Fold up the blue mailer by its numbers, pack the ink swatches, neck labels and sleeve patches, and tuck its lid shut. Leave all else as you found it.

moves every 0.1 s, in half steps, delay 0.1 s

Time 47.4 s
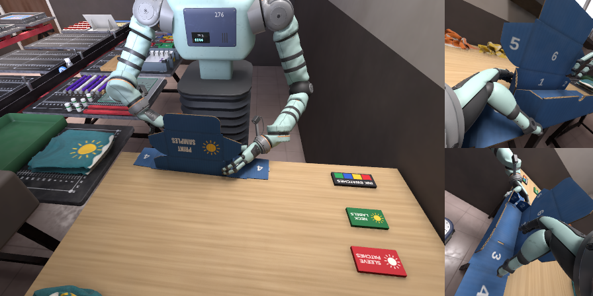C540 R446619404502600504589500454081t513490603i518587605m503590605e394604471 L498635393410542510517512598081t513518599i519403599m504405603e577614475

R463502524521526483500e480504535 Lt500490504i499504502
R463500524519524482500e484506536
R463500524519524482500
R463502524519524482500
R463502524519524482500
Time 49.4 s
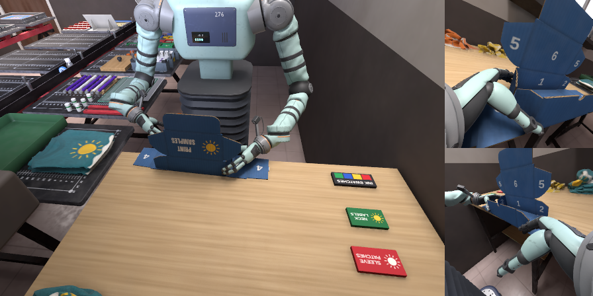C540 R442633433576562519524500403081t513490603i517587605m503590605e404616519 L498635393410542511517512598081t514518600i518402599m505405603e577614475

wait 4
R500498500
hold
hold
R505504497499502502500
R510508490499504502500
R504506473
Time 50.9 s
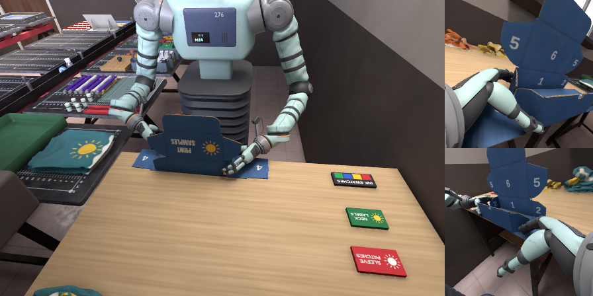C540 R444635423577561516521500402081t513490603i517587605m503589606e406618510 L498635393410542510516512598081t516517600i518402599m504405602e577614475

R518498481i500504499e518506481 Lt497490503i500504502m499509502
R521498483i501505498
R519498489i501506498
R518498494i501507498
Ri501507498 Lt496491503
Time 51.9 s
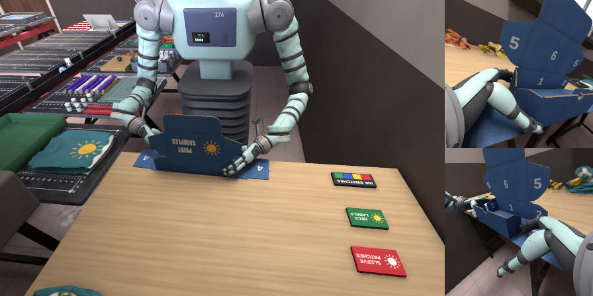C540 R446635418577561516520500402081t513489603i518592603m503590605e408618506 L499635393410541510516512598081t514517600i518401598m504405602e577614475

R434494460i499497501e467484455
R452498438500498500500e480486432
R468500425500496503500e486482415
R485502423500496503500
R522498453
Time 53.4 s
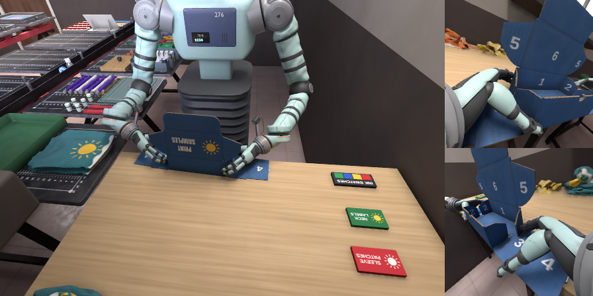C540 R444635409576562518523500403081t513489603i517591603m503590605e406617496 L498635393410542511517512598081t513518599i519402599m504405603e577614474

R519498502i502496502
R514498501 Lt499490503i499504502
R504498501i502496501
R489498504i503497501
R474498507
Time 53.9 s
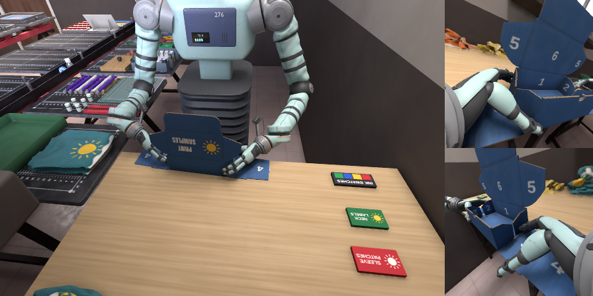C540 R447635410577562518523500403081t513489603i517588605m503590605e407618497 L499635393410542511517512598081t513517599i518402599m504405603e578614474

R467490519i501501500
R469484529i499502499
R481488521i499502499
hold
hold
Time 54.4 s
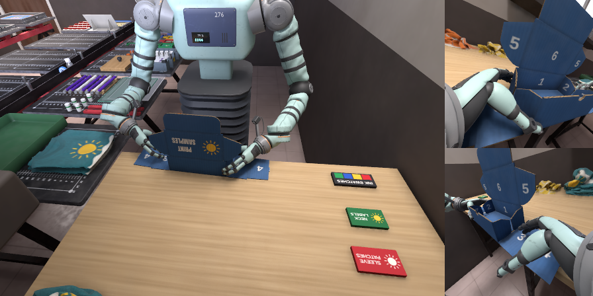C540 R440633414576562518523500403081t513489603i518588604m503590605e402616501 L498635393410542511517512598081t514517599i518402599m504405603e577614475

hold
R500496503491490508500t500505501i499490501m500494500
R501492506481482518500t500511501i499484501m500489500e499498494
R502492507478480521500t500512501i500485501m500488500
R502492507478478521500t500513500i500487500m500488500
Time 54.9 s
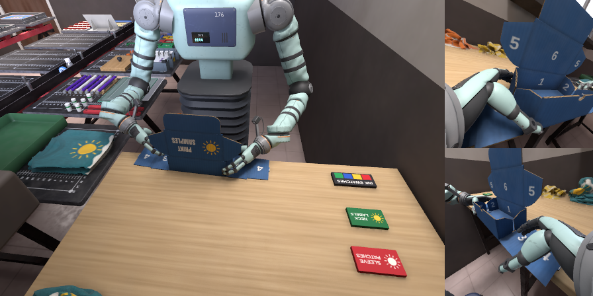C540 R440633415569570519532493406070t513497604i518576605m503582605e402616500 L498635393410542511517512598081t514517599i518402599m504405603e577614475

R502492507480478522500t500512500i500488500m500488500
R501492508480478522500t500512500i500495500m500488500
R499492507478480521500t500511500i500495500m500489500
R501492506478480521500t500504500i500496500m500499500
R502492507478478521500t501515498i500487498m500497499 L500502503501498498500
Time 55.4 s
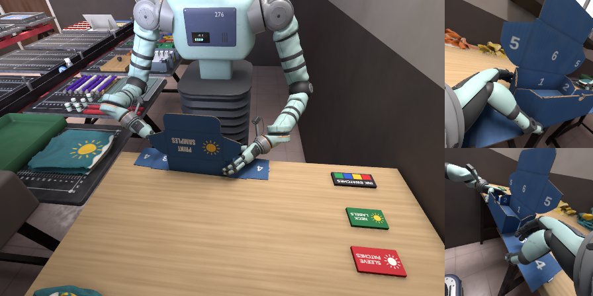C540 R440632417549586514553484417037t513514605i518564605m503564605e400615499 L498635393410542511517512598081t514517599i518402599m504405603e577614475

R501492506478478521500t500502500i500499500m500497500e500500497 L499502504501496498500
R501494506478480521500t500508498i500495499m500494499 L501500506
R502494507478480521500t499496501i500505501m500498501 L501500506502496501500
R501494508478478521500m500500501 L501502506
R500494510478480521500m500501501 L502500507500496500500
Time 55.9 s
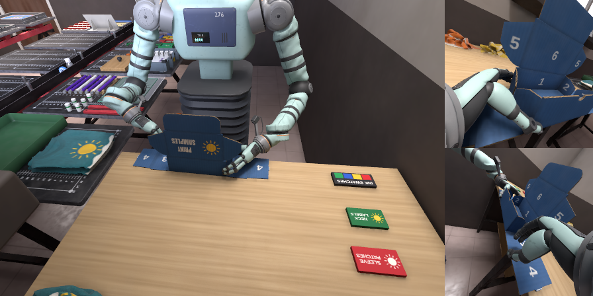C540 R439631418529596503572480433027t513520604i518559605m503561605e399615499 L498635394409541508514511598081t514517599i518402599m504405603e577614476

R500496510478480521500t500498500m500501500 L502500507501496498500
R500498510478480521500 L501502506501496498500
R500498510479480519500e505504509 L501502506500496500500
R500500510477478520500
R497502510477480520500
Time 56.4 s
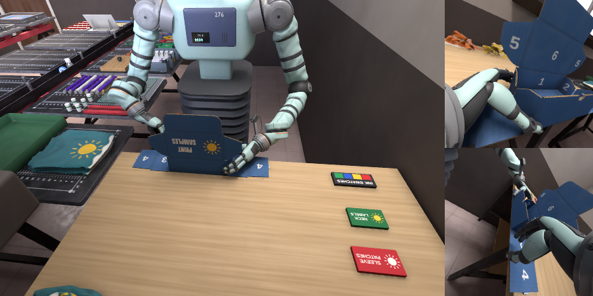C540 R439631419510598485587484453032t512517605i518561605m503562606e399615501 L498635395409542505511512599081t514517599i518402599m504405603e577615478

R497500513477480520500
R497502513477480520500
R497504513475480518500
R496506515476480517500e511504532
R495508516476480517500
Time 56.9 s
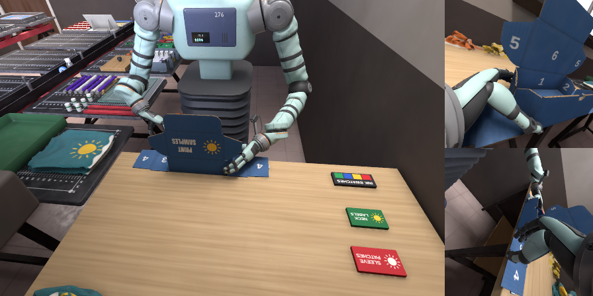C540 R437633422498593463596492474032t512517604i518561605m503562606e399615507 L498635394409542505511512599081t514517599i518402599m504405603e577615478

R496506515475480518500
R496506515475480518500
R496506515475480518500
R496506515476480517500
R496504512480484515500
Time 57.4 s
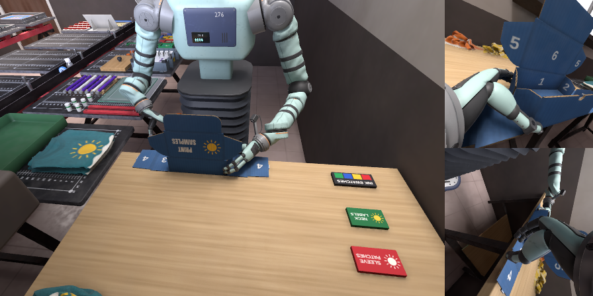C540 R436635425492580441600505494032t512517604i518561605m503562606e401615517 L498635395409542505511512599081t514517599i518402599m504405603e577615478

R495502509486490512500e508500522
Re508500512
R502498501499498502500
R502498501
hold
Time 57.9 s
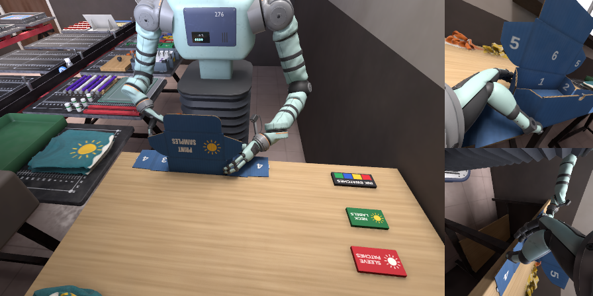C540 R435635426491574434599512500032t512517604i518561605m503562606e402615521 L498635395409542505511512599081t514517599i518402599m504405603e577615478

R500502500
R499524494
R500546487498502499500
R499544482e519510492
R498530478e512510482
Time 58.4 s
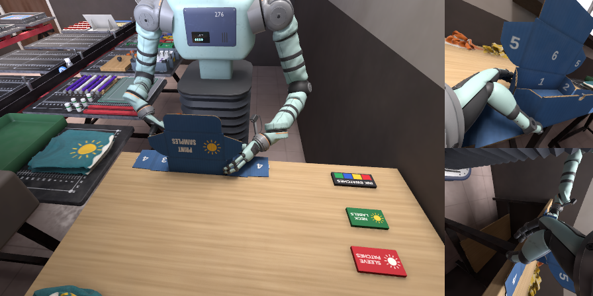C540 R435643424491574433599511499032t512517604i518561605m503562606e404615521 L498635395409542505511512599081t514517599i518402599m504405603e577615478

R495514468e502506468
R493498464e497504462
R496482476
R501470493
R500466500
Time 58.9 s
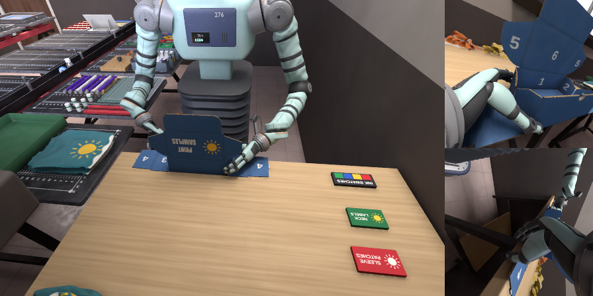C540 R434644416491574433599511499032t512517604i518561605m504562606e404617514 L498635395409542505511512599081t514517599i518402599m504405603e577615478

R498466499501498498500t500498500i500502500m500502499
R495470493504492485500t500492500i500508500m500508499
R490474487506486474500t500491500i500509500m500511499
R490476484507484469500m499510500e468486467
R491476482507484469500m499507500 Lt496492503i501506503
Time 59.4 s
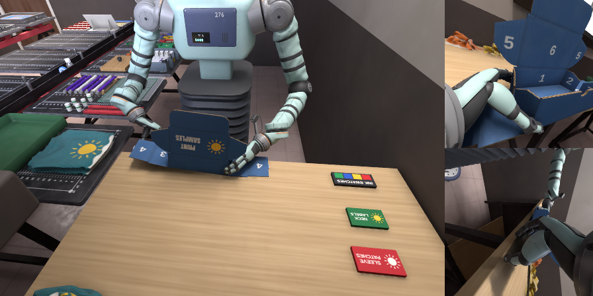C540 R433636414506577436600498507047t512510605i518569606m504570605e397614509 L499635394409542505511512599081t515517599i517400598m505404602e577615478

R495476481505486471500
R496476479504490475500
R499476479503492477500m499501500
R502478478503490477500m499500500
R501478480503490477500m499499500 Lt500489503i500510504m500503501
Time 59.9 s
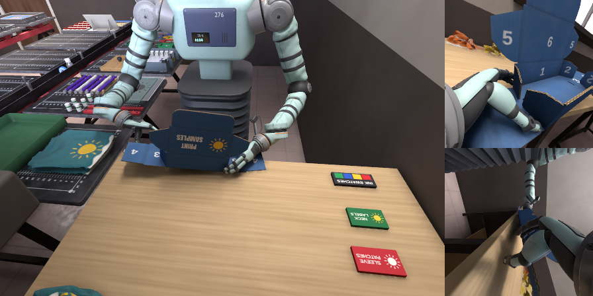C540 R433630409532575442595473518052t512508604i518571606m503574605e392611500 L498636395409542505510511599081t512512601i518404600m503411604e577615479

R501476480503490474500m500497500 Lt501490502i499510504m500502501
R509474476501490473500 Lt502491502i499509503
R512478482501492480500m501498500 Lt501493502i500506503
Lt501510499i501496500m500495500
R502496501m500499500 Lt500512498i501493499
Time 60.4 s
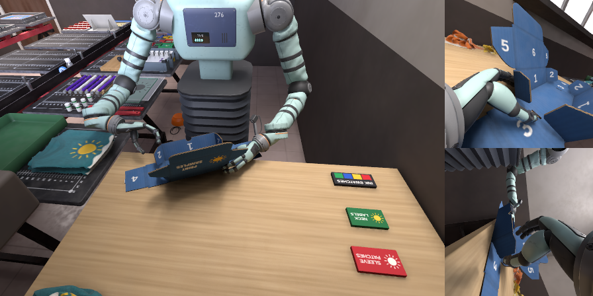C540 R435625403552567447585454525051t512508604i518571606m503572605e392610490 L498636395409542505511511599073t513500605i517415605m503414605e577615478

L500496503
Lm500498499
R500494503t500502500i500498500m500498500 L505496504
R503474512504506498500t500508500i500493500m500493500 L529494518
R505454522508514496500t500503500i500499500m500499500 L559490535
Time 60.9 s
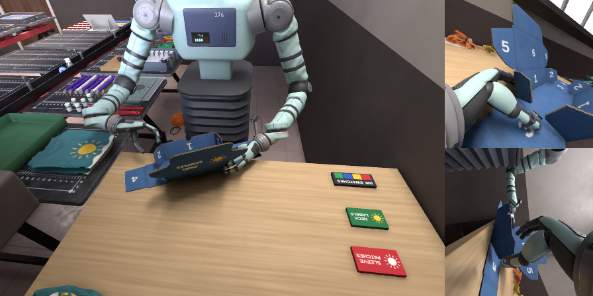C540 R435624403552567447585453524048t512509604i518569606m503570605e391609490 L499635395409542505511511599081t513512603i518409603m503408604e578615479

R512460523511522496500t501514498i500491499m500496499 L576486540
R519478518515528494500t500502500i500496500m500496500 L575484537500502500500
R521492512516530493500t500504500i500495500 L553482517498512493500
R521498506516530493500m500496501 L529480493497522485500
R519500505515530494500t500507499i500495499m500499500 L521478481496528479500
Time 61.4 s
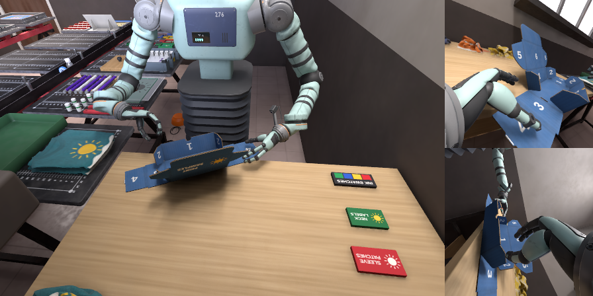C540 R439617408542572445585448497033t513517604i518562605m503563605e392611499 L516632403412546510517512598081t513512602i518409603m503408604e590609487

R519498508515530494500t502520495i500486497m500494499 L518478481496528479500
R521496509516530493500t500499500i500501500m500498500 L518476484496528479500
R522496510516530493500i500505501e535516523 L520474485495528478500
R522498510515530494500e542518521 L518476484495528478500
R521498509515530494500e545518518 L517478485496528479500
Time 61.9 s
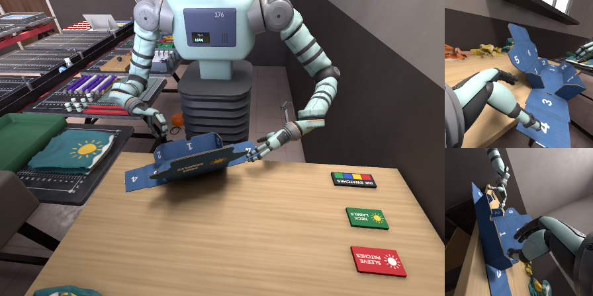C540 R444618410531579446576446464026t513521604i518559605m503560605e399615507 L522627398428563530545509589081t513512602i518409603m503408604e599599471

R519498508516530493500e552518516 L518478484496528479500
R519498508516530493500e558516514 L515476484496528479500
R519498508517530495500e562514512 L512478489497522482500
R519498508517530495500e558510508 L511484493498516486500
R519496508515530494500e549508506 L505490497498510493500
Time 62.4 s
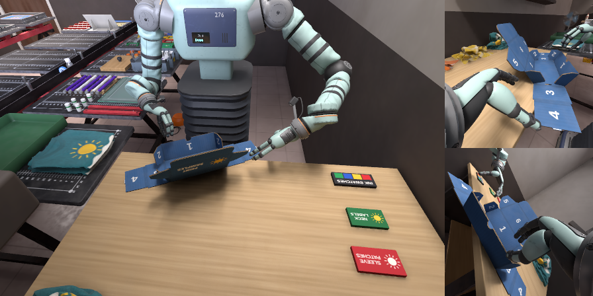C540 R449618411521585452558450436030t513518604i518561605m503560605e413620512 L527622394450575542566501575081t513512602i518409603m503408604e601589457

R517498508515530494500e543506504
R517500508518530494500e544504502
R518498507516528493500e545502498
R516496505512524494500e538502497
R511498506510518498500e528502497
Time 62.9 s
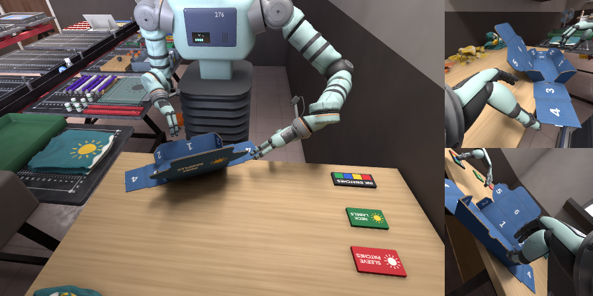C540 R454618413514591461535458416030t513518604i518561605m503560605e427621513 L528622394453577543568500573081t513512602i518409603m503408604e601588454

R505498504506510499500e515500497
hold
hold
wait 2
L500496503
L499496504
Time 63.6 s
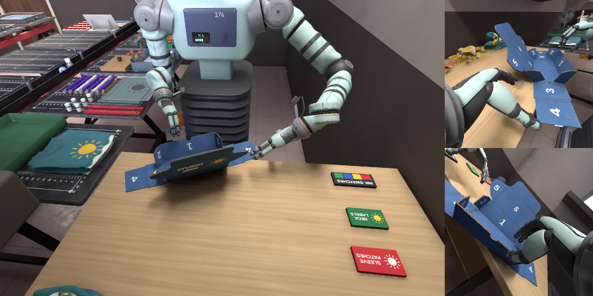C540 R456619414512592463529461412030t513518604i518561605m503560605e430621513 L528622394453577543568500573081t513512602i518409603m503408604e601588455

L499496504
hold
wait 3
Li500501500m500501500
Lt500499501m500502501
Li500501500
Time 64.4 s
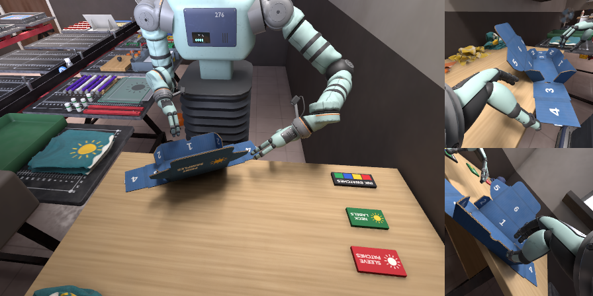C540 R456619414512592463529461412030t513518604i518561605m503560605e430621513 L528622394453577543568500573081t513512602i518411604m503408604e601588455

Lt500498501
hold
Li500497499
hold
R499498502
R498512496498500499500e477500500
R498528490498498499500t500501500i500498500m500498500e456500501
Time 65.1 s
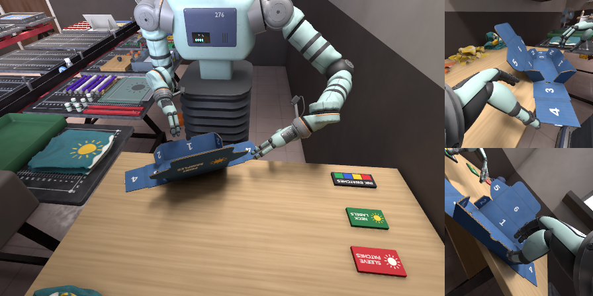C540 R456619414512592463529461412030t513518604i518561605m503560605e430621513 L528622394453577543568500573081t513510603i518412605m503410605e601588455

R498532490t500504500i500495500m500495500e458498497
R501526493i500495500e471498497
R502520494t500504500i500495500m500495500e478498495
R502518494t500503500i500495500m500495500e481498495
R501510496t500503500i500495500m500495500e488500496
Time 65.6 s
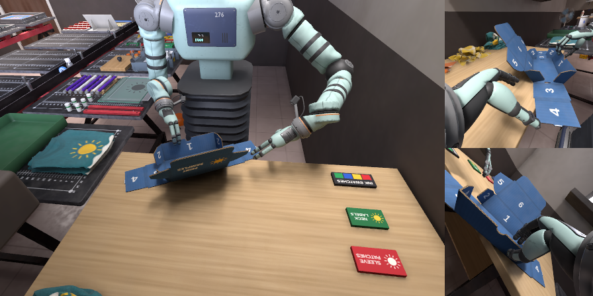C540 R456626411513592463529461413021t513522604i518555605m503555605e421621512 L528621394453577543568500573081t513510603i518412605m503410605e601588455

Rt500503500i500495500m500495500
Rt500503500i500495500m500495500
Rt500504500i500494500m500495500
Rt500504500i500494500m500495500
Rt500504500i500494500m500495500
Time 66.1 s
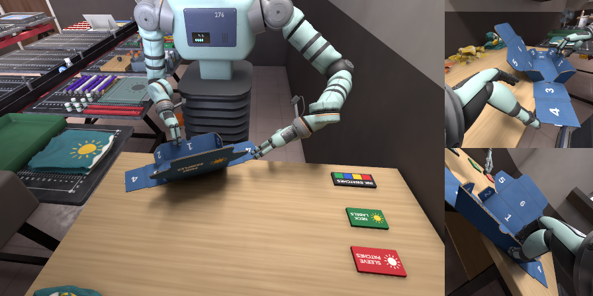C540 R456628410513592463529461413009t513526604i518548606m503547605e420621511 L528621394453577543568500573081t513510603i518412605m503410605e601588455

Rt500504501m500496500
Rt500504500
Rt500504499i499495499m500498499
Rt501516493i499488495m501494497
Rt503527486i498481490m501490494
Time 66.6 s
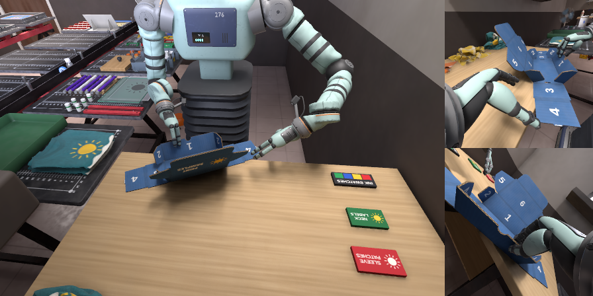C540 R456628410513592463529461413000t513530605i518543606m503543606e420621511 L528621394453577543568500573081t513510603i518412605m503410605e601588455

Rt504531483i497480489m501490494
R503498505500504500500t504533482m500489494e505500504
R511498509500512500500i497479488e517502508
R517498511500518500500e522502510
R520498511500520500500e525502510
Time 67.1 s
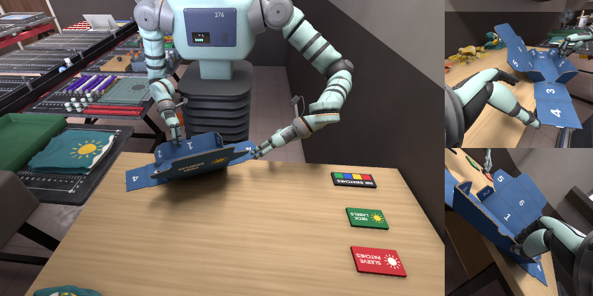C540 R457628411511592462526461412000t512531604i518540605m503541605e422621512 L528621394453577543568500573081t513510603i518412605m503410605e601588455

R520498511500518500500e524500509
R518498512500518500500e524500509
R517498511500518500500e523500506
R517498511500518500500e520502503
R518498512500518500500e520500501
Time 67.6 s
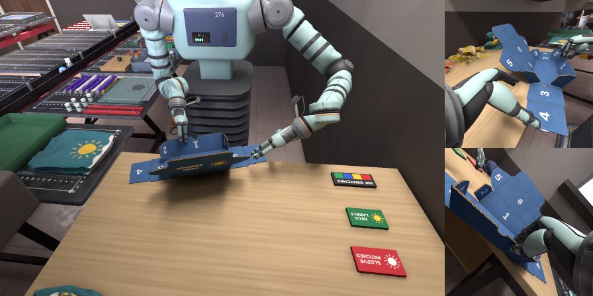C540 R462628413504592461509461409000t512531604i518540605m503541605e428621515 L528622394453577543568500573081t513510603i518412605m503410605e601588455

R518498512500518500500e520500501
R517498511500518500500e520500498
R517498511500518500500e518500497
R515498510500516500500e515500494
R511498506500512500500e512500494
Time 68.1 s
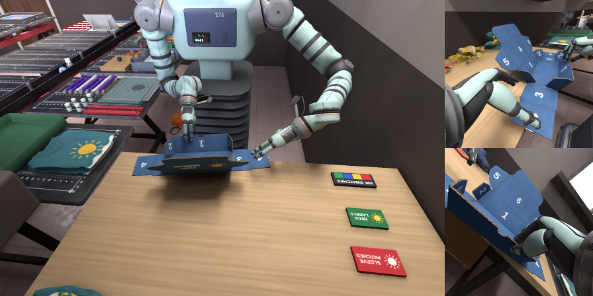C540 R467628416497592460493460408000t512531604i518540605m503542605e433621515 L528622394453577543568500573081t513510603i518412605m503410605e601588455

R505498504t506532482i497480489e508500496
R502498504500502500500e503500500
hold
hold
hold
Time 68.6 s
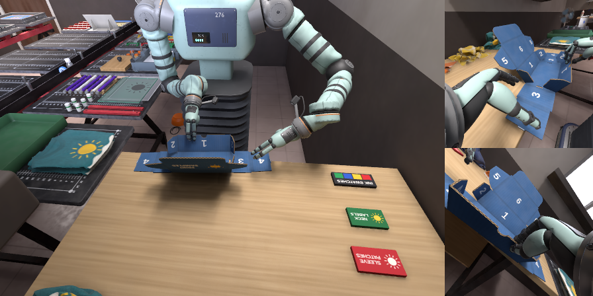C540 R469628417495592461488460409000t512531604i518540605m503542605e435621514 L528622394453577543568501573081t513510603i518412605m503410605e601588455

hold
hold
R496498502
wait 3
R502498501501506498500e505500497
R504498501501510498500e510500490
R506498499500510500500
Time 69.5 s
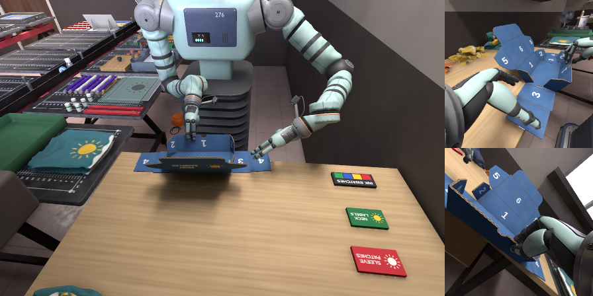C540 R469628417494592461486461409000t512531604i518540605m503542605e435621514 L528621394453577543568501573081t513510603i518412605m503410605e601588455

R506498499500510500500t507532482i497481489m501488492e510500490
R506498499500508500500e504500488
R503498500500506500500e500500490
R499498502500504500500
R499498502t505525488i498486493m500490495
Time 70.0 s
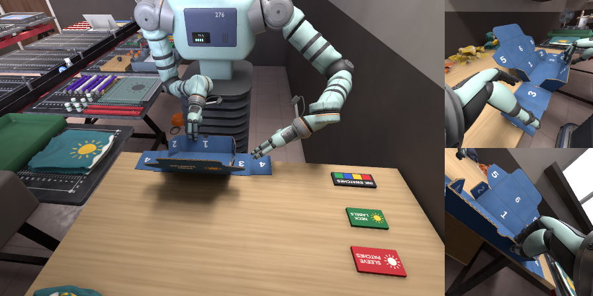C540 R471628416491592462479461411000t512531604i518540605m504542605e437621511 L528622394452577543568501573081t513510603i518412605m503410605e601588455

Rt502509497i499495498m500497498
Rt500499500i500501500m499500500
Rt500499500m500501500
Rt500499500i500501500m500502500
Rt500499500i500502500m500502500
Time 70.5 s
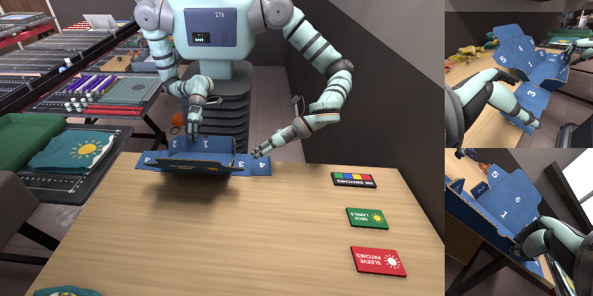C540 R471628416491592462478461411001t512528604i518541605m504543606e437621511 L528622394453577543568500573081t513510603i518412605m503410605e601588455

Rt500495500i500509501m500507500
Rt501489500i500518501m500512500
Rt501487500i500518500m500516500
Rt500492500
Rt500498500m499506500
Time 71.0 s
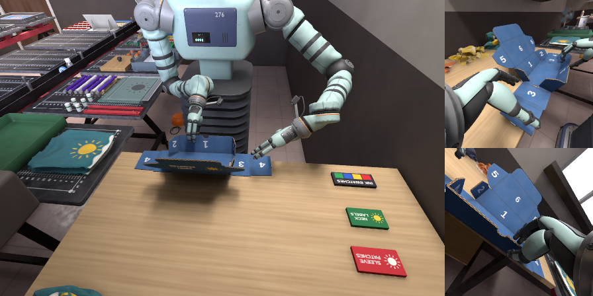C540 R471628416491592462478461411028t513518605i518559606m504558605e438621511 L528621394453577543568501573081t513510603i518412605m503410605e601588455

Ri500501500
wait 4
R499496504
R500482510e494502495
R500468516e492502491
R501462518e498500496
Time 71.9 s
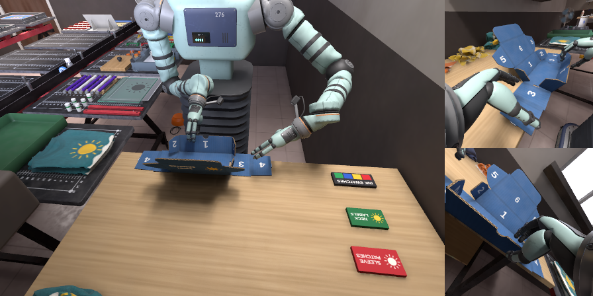C540 R471627417491592462478461411032t513517605i518561605m503561606e437621510 L528622394453577543568500573081t513510603i518412605m503410605e601588455

R499464520500498500500e498500496 L496496502498502499500t500498501i500503501m500504501
R492478519506486502500e481502495 L484492500492510494500t500492501i500509500m500509500
R485492516512474507500e468502495 L473488499484520487500t500488501i500512500m500512500
R480496512514470508500e467502494 L467484499480524487500t500489501i500510500m500511500
R480496512515468507500e465500490 L466486501480526487500t500491500i500504500m500511500
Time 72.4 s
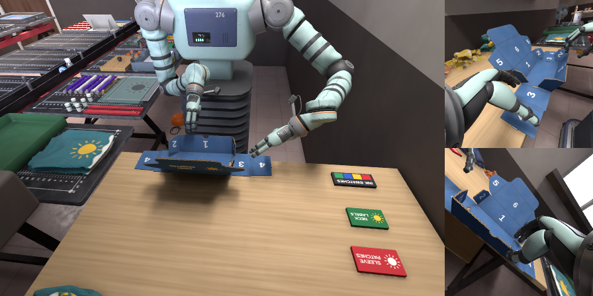C540 R470620421492593465489464407032t513517605i518561605m503561606e433621509 L526621394460581542574501568072t513505604i518422606m503418605e600587451

R482496513515468507500e450500476 L467486499480526487500t500495499i500505500m500505500
R483496512515468507500e436496461 L469486501480524487500t500497498m500504500
R483496512515468507500e437492460 L469486501482524488500t500501500m500503500
R481496511515468507500e453490470 L466486501480526489500t500487499i500511499m500507499
R481496511517468508500e466492478 L463488501478526490500t500499500i500501500m500501500
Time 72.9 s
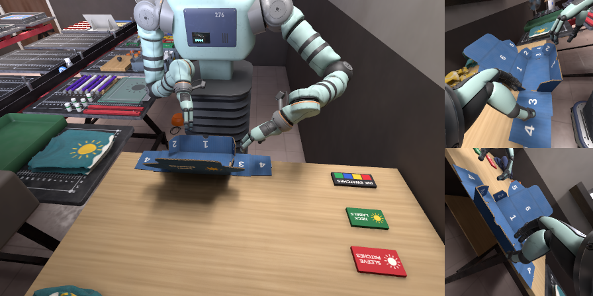C540 R465620425495597476520478405032t513517605i518561605m503561606e418621502 L518618393480592533588502548053t513494605i518429605m503429605e594585443

R483496512517468508500 L463490504478526490500t500487499i500507500m500503500
R483496512515468507500 L462492503478524492500t500503500i500495500m500497500
R482496509515468507500 L459494503478524495500i500496500m500498500
R484496507516468505500 L458496505478526495500t500506500
R484496507515468507500 L456496503477526497500
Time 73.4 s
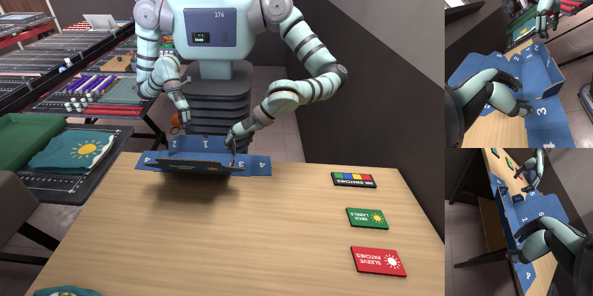C540 R460619427492599489550494414032t513517605i518561605m503561606e410618496 L508617392494599516597502524045t513489605i518431605m503430605e587585436

R485496509515468507500 L455498505477524500500
R485496509515468507500 L457498506477524500500e466516491
R484496507515468507500 L458500505477526497500e463516491
R484498507514466508500 L458506505477526497500
R482500506511466509500 L458526502481522498500
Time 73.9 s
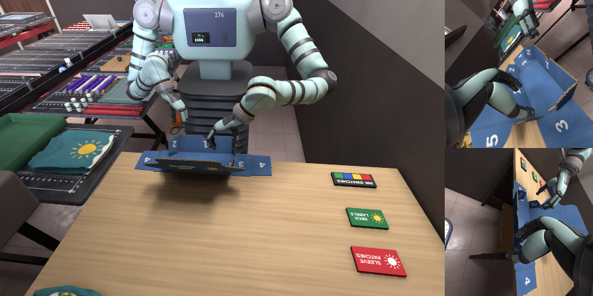C540 R456619429487599500574510434032t513517605i518561605m503561606e402614487 L496617392498600495600502499049t513492605i518430605m503430605e578588433

R482502506507466508500 L462548500488516498500
R481506505501466508500 L474552500496508499500
R479510504495466509500e489498507 L486544502500502500500
R479514504487470507500e502510530 L496524502
R479518504479474504500e508518550
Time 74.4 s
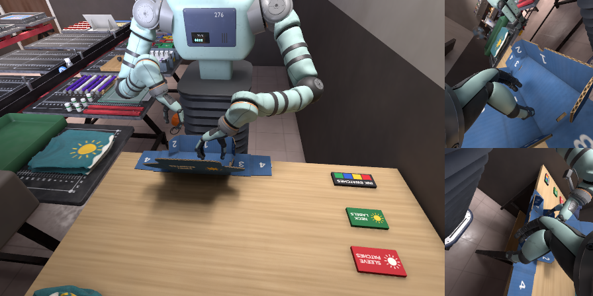C540 R450621430478598497591519462032t513517605i518561605m503561606e395610484 L487629392499599486599499486049t513492605i518430605m503430605e569594434

R479520501472478503500 L500496503
R477522500470480502500
R477522500470480502500
R478524498469480503500
R478524498469478503500
